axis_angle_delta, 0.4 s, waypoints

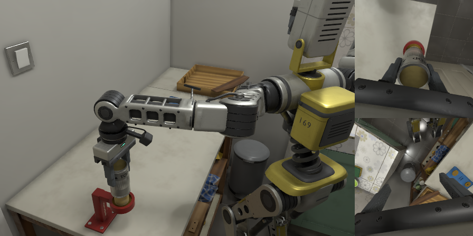R 284 -190 1272, 0 0 -100, 0 100 0, 110. L -3 676 1020, 0 0 -100, -64 77 0, 54. Base. Camera -579 773 1533, 78 -36 -51, -41 -91 2

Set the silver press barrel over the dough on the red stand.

right position: 0.0 0.0 0.0
left position: 0.0 -0.1 -3.2; gripper: 4.3
base: 0.0 0.0 0.0
